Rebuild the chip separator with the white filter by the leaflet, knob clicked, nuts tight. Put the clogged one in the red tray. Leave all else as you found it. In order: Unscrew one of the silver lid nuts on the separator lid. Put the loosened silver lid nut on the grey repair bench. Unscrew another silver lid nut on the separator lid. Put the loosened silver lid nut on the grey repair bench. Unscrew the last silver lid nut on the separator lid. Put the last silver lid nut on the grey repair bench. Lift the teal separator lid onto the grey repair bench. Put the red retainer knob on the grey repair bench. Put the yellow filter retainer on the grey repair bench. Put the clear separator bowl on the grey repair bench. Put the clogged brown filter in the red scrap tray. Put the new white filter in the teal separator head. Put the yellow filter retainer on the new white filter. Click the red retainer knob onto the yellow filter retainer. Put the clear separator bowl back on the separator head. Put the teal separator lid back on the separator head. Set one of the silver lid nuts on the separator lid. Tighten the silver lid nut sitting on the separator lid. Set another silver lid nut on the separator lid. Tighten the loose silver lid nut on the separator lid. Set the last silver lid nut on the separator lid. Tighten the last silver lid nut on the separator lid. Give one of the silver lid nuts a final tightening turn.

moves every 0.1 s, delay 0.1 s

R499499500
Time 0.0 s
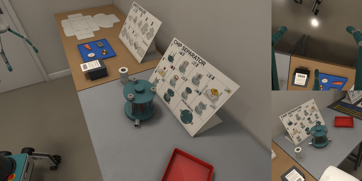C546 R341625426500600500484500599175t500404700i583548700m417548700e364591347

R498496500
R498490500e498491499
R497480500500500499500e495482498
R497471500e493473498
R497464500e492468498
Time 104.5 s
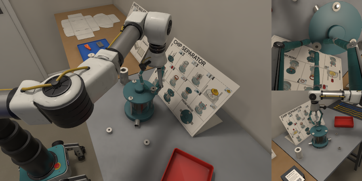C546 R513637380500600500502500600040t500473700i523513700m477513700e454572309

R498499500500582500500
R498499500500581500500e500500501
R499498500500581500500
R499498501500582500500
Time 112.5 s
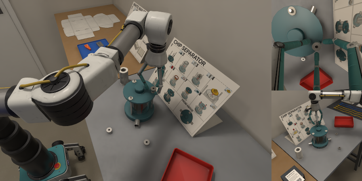C546 R513637380500600500585500448040t500473700i523513699m477513699e454570309

R498499500500578499500
R498498501500557499500
R498499501500533499500
R499499501500514500500
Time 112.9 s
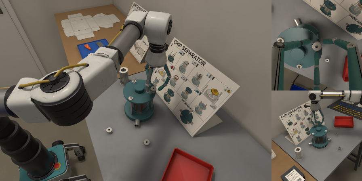C546 R513637380500600500536500407040t500473700i523513699m477513699e454570309

hold
hold
R498498500
Rt500504500i498499500m502499500
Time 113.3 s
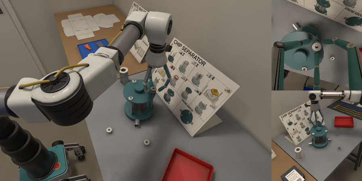C546 R513637380500600500529500404040t500473700i523513699m477513699e454570309

Rt500506500i496498500m504498500
Rt500506500i496498500
Rt500506500i496498500m504498500
Ri496498500m504498500
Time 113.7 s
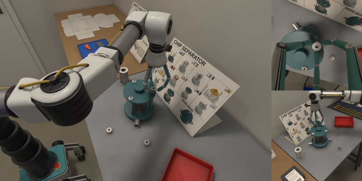C546 R513637380500600500529500404029t500480700i518511699m481511699e454570309

Rm504498500
R498499500500496500500t500506498i494496498m506497498
R498499500500475500500t500512495i487492495m512493495e500499501
R498499500500451500500t500514495i485491494m514492494
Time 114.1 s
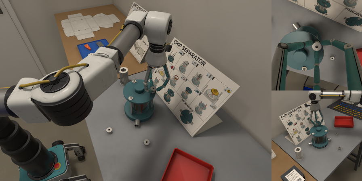C546 R513637380500600500535500406023t500483699i516509699m484509699e454570309

R499498500500432500500t500512496i487492495m512493495
R499498500500423500500t500515495i482489493m517491494e500503502
R499498500500419500500t500516495i481488492m518490493
R499498500500418500500t500517494i481488492m520490492e500501503
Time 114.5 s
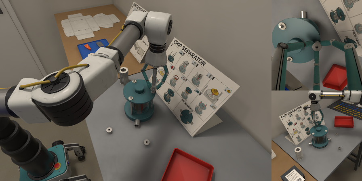C546 R513637380500600500590500457022t500483699i515509699m484509699e454570309

R499498500500417500500t500519493i479487491m522489491
R499498500500417500500
R499498500500417500500e500501502
R499498501500417500500
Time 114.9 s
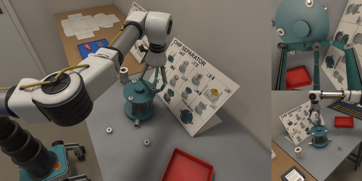C546 R513637380500600500590500543022t500484699i515509699m484509698e454571309

R499498501500417499500
R499498501500417500500
R499498501500417500500e500502502
R499498501500418500500
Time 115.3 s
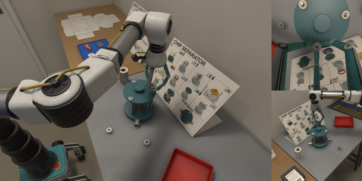C546 R513637380500600500523500597021t500484698i515509699m485509698e454572309

R498498501500418500500t500517494i479486490
R498498501500417500500e500502502
R498498501500417500500
R498498501500417500500
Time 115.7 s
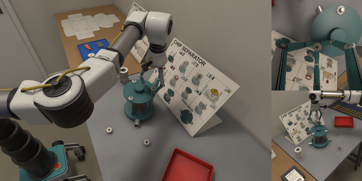C546 R513637380500600500431500572022t500484698i515509698m484509698e454572309

R498498501500417500500e500501502
R498498501500417500500
R498498501500417499500
R497498501500417500500e500502501
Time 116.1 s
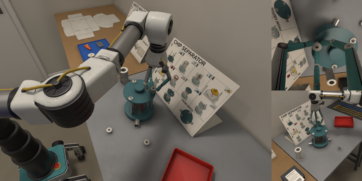C546 R513637380500600500400500502021t500484698i515509698m484509698e454573309

R497498501500417500500
R498498501500421500500e500500502
R498498500500442500500
R498498500500466500500
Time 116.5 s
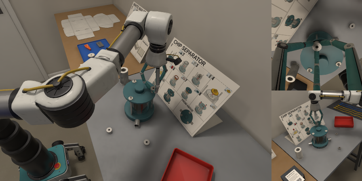C546 R513637380500600500431500427022t500484698i515509698m485509698e454573309

hold
Ri479486491m522490491
hold
hold
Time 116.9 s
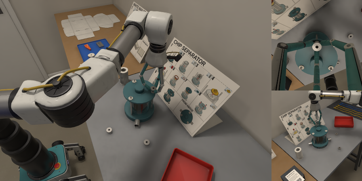C546 R513637380500600500441500419022t500484699i515509698m485509698e454573309

R498497500500501499500t500513496i484490494m517492494
R498497500500502499500t500504499i494496498m506497498
R498497500500504499500t500499500i500501500m499500500
R498498500500509500500t500499500i501501500
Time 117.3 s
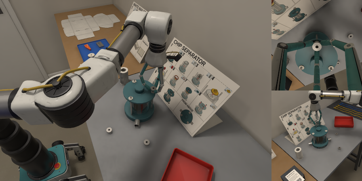C546 R513636380500600500440500420024t500482699i516509699m484510698e454573309

R498498500500527500500t500499500i501501500m498501500
R498499500500549500500t500498500i502501500m498501500
R498499500500566500500t500494500i504503500m496503500e500498502
R498499500500574500500t500493500
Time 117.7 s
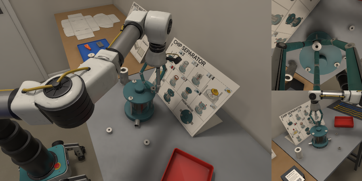C546 R513636380500600500413500451030t500479699i519511699m481511699e454573309

R498499501500577500500t500495500i503502500m497502500
R498499501500578500500m498501501
R499499501500578500500i501500501e500499503
R499499501500578500500
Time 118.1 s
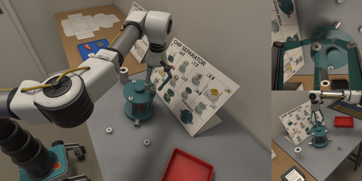C546 R513636380500600500409500541039t500474699i522513699m478514700e454573309

R498498500500579500500i501500500
R498498501500579500500e499499500
R498499500500579500500
R499499500500579500500
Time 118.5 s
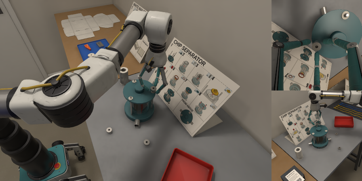C546 R513636380500600500461500592039t500474699i523513699m478514700e454572309

R499498500500579500500e500500501
R498498500500578500500
R498498501500578500500e500497502
R498498501500578500500
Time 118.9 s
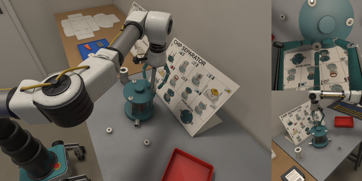C546 R513636380500600500543500590040t500474699i523513699m478514700e454572309

R498499501500579500500
R498499500500579500500e500499501
R498499500500579500500
R499498500500579500500
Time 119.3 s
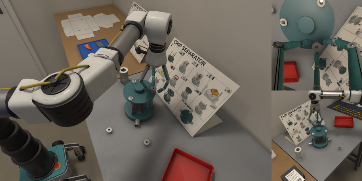C546 R513636380500600500596500527040t500474699i523513699m478514700e454571309

R498498501500578500500e500499502
R498499501500578500500
R498499501500578500500e500497502
R498499500500575500500
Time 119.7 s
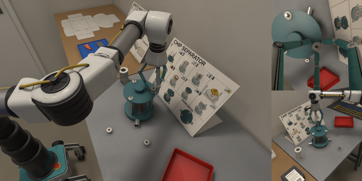C546 R513636380500600500578500437040t500474699i523513699m478514700e454570309

R498499500500555500500
R499499500500533499500
hold
hold
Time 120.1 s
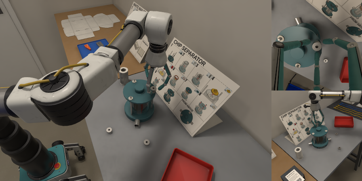C546 R513636380500600500549500413040t500474699i523513699m478514700e454570309

R498498501500501500500
hold
Rt500502500i498499500m502498500
Rt500507500i496498500m504497500
Rt500504500m504497500
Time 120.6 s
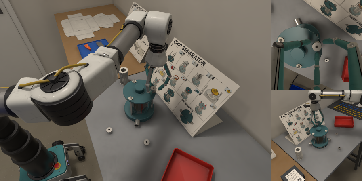C546 R513636380500600500549500413037t500475699i522512699m479513700e454570309

Rt500504500i496498500m504497500
Rt500504500i496498500m504498500
Ri496498500
Rt500503499i495497499m506497498
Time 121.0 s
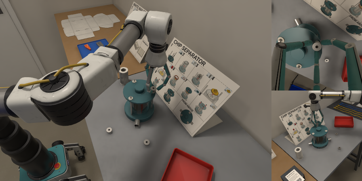C546 R513636380500600500549500413025t500482699i517510699m483510700e454570309

Rt500507497i489494496m513493495
R499499500500496500500t500511496i484491494m518490493
R499499500500477500500i484491494
R499498500500454500500t500511497e500500502
R498498500500436500500t500511496m518491493
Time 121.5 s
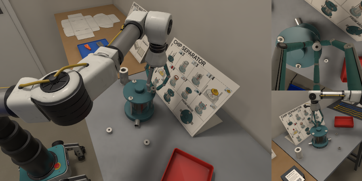C546 R513636380500600500558500419022t500483698i515509699m484508699e454570309

R498498500500427500500t500512496i484491494m519491493
R498498500500424500500i484490493
R498498500500423500500i483490493m520491492e500503501
R498498500500423500500t500514495i481488492m522490491
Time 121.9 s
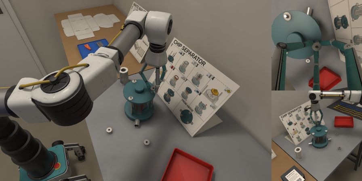C546 R513636380500600500600500492022t500483698i515509699m484508699e454571309

R499498500500423500500t500516495i479487491m524489490
R499498501500423500500e500501503
R499498501500422500500
R498498501500422499500
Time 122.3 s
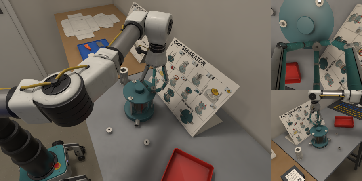C546 R513636380500600500580500560022t500483698i515508699m485508699e454571309

R498498501500422500500
R498498501500422500500e500501502
R499498501500423500500
R498498501500423500500
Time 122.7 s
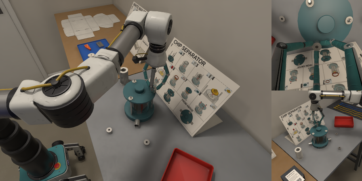C546 R513636380500600500498500600022t500483698i515508699m485508699e454572309

R498498501500422499500
R498498501500422499500e501501502
R498498501500422500500
R498498501500422500500
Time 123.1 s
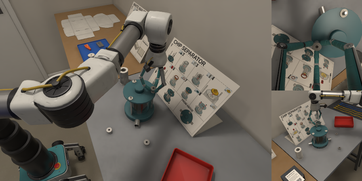C546 R513636380500600500424500565022t500483698i515508699m485508699e454572309

R498498501500422500500e500502502
R498498501500422500500
R498498500500423500500
R498498501500423500500e500502502
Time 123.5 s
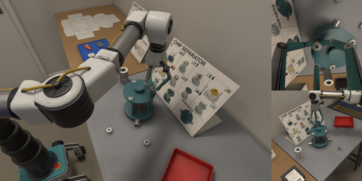C546 R513636380500600500400500498022t500483698i516508699m485508699e454573309

R498498500500426499500
R498497500500445499500t500515495i477489491m523488491
R498496500
R498495500
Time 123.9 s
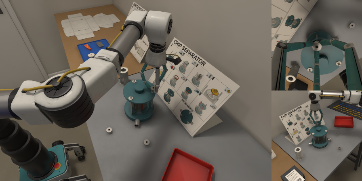C546 R513636380500600500427500432022t500483698i516508699m485509699e454573309

R498494500t500509497i485493494m516492494
hold
R499496500
hold
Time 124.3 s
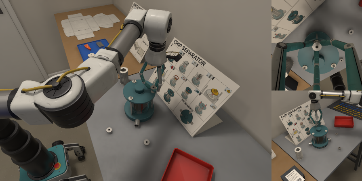C546 R513635380500600500431500427022t500483698i516509699m485509699e454573309

hold
hold
R498492501
R497486500500501500500
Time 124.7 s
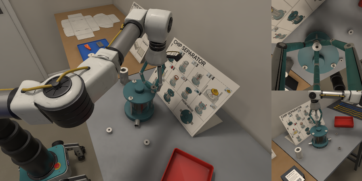C546 R513634380500600500431500427022t500483698i516509698m485509699e454572309

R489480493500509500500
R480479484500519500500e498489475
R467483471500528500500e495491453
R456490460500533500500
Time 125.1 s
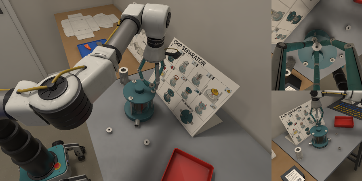C546 R507628375501600500418501442022t500483698i516509698m485509699e454569302

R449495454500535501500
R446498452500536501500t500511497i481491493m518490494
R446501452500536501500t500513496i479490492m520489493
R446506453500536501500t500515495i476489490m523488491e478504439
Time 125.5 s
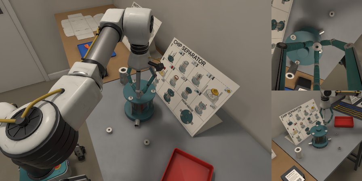C546 R491628360501600500403501477022t500484698i516509698m484508699e449570281

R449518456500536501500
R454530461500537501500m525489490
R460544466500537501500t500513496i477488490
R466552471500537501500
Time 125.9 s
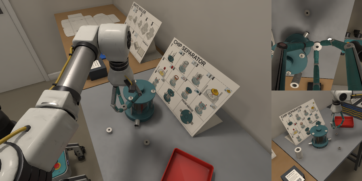C546 R479636348501600500401501512021t500484698i515509698m484508699e442573264

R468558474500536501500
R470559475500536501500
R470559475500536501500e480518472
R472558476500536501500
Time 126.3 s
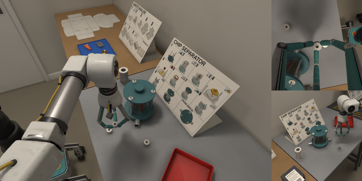C546 R470655340500600500413500549021t500484698i516509698m484508699e436580255

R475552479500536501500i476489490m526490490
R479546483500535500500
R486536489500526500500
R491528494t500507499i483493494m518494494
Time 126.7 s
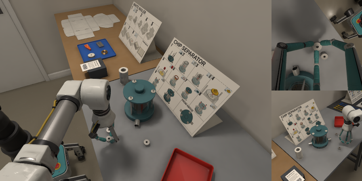C546 R463671334500600500438500579021t500484698i516509698m484508699e432585249

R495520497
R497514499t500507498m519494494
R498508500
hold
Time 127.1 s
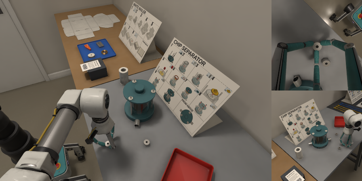C546 R462676333500600500441500581022t500484698i516509698m484509699e431587249

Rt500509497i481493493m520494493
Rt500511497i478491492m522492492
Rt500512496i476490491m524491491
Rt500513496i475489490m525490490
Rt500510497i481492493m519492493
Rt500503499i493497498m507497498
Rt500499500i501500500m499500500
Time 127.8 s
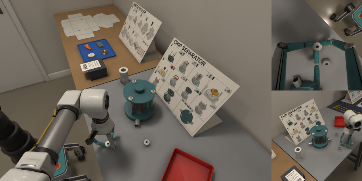C546 R462676333500600500441500581023t500483698i517509699m484509699e431587248

Rt500499500i501501500m499501500
Rt500498500i501501500m499501500
Rt500498500i501501500m498501500
Rt500494500i505503500m494504500
Rt500489501i509505500m491506500
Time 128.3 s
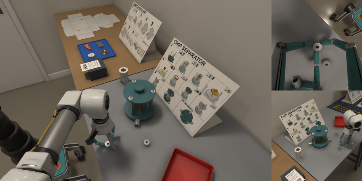C546 R462677333500600500441500581028t500481698i519510699m482510699e431587249

Rt500490501i507505500
Ri504503501
R499497501t500497501
R499489501
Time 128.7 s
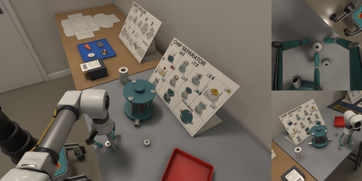C546 R462677333500600500441500580048t500470699i527515699m473516699e431587249

R500478502500501500500
R503462506500502499500
R507448512500503500500
R512439520500504500500
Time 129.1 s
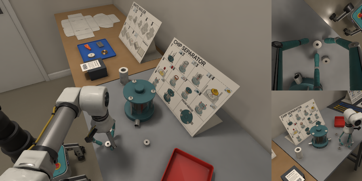C546 R463670334500600500442500581049t500468700i527515700m473516699e431585249

R516436526499505500500e518478522
R519435529499506500500e520476527
R520435531499506500500e521476530
R520435532500506500500e520476532
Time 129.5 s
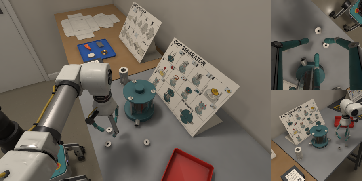C546 R469648343500600500447500585049t500468700i527515700m473516699e438578257

R521438534500505500500e520477534
R526449540500505500500e521478543
R531462547500505500500
R536478554500506500500
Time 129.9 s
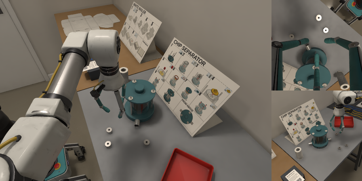C546 R476632352500600500451500587049t500468700i527515700m473516699e445571270

R540488558500506500500
R540495559500506499500
R539499557500506499500
R532503549500506499500e512498555
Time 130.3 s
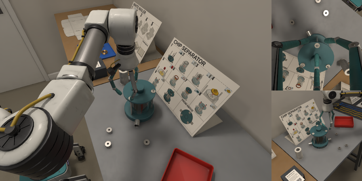C546 R489628370499600500457500590049t500468700i527515700m473516699e452569291

R525507538500505499500
R515506523
R507504511501502498500
hold
